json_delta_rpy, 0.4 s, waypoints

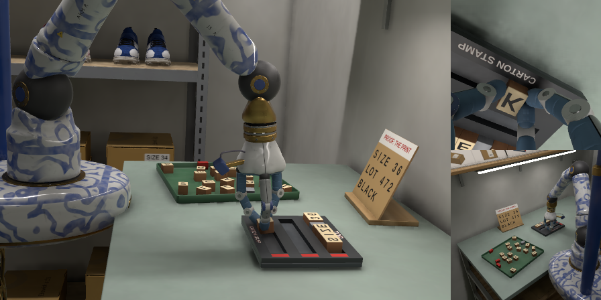R 475 -157 40, 8 3 -100, 2 100 3, 15, tips 0 -30 146, 7 4 147, -7 4 146. Base. Camera 259 -1115 372, 14 97 -21, 99 -14 5

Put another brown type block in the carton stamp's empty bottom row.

{"arm": {"position": {"x": 3.7, "y": 2.6, "z": -4.0}, "rotation": {"roll": 0.2, "pitch": 6.9, "yaw": 0.1}, "grip": 0.00, "thumb": {"thumb_x": 0.0, "thumb_y": 6.2, "thumb_z": -1.6}, "index": {"index_x": -1.9, "index_y": -3.6, "index_z": -1.1}, "middle": {"middle_x": 3.4, "middle_y": -3.6, "middle_z": -1.8}}, "base": {"forward": 0.0, "left": 0.1, "turn_left": 0.0}}
